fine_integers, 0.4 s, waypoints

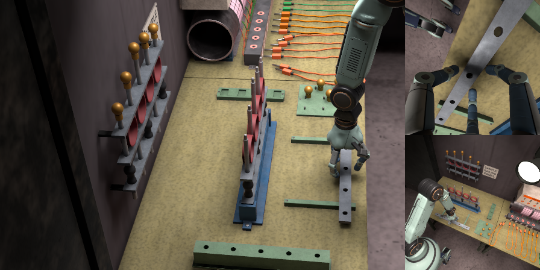R 335 -74 33, 0 1 -100, 100 -1 0, 57, tips 0 -37 147, 32 18 147, -31 18 147. Base. Camera 385 1378 1319, 18 -76 -63, -98 -17 -8
33466,-7435,3255,-22274,-22061,-10,5718,0,-3687,14685,3168,1825,14685,-3132,1841,14712,0,0,0

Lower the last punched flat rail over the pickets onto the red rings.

33466,-7435,2655,-22303,-22182,-32,5695,0,-3629,14680,3231,1794,14634,-3136,1851,14706,27,38,0
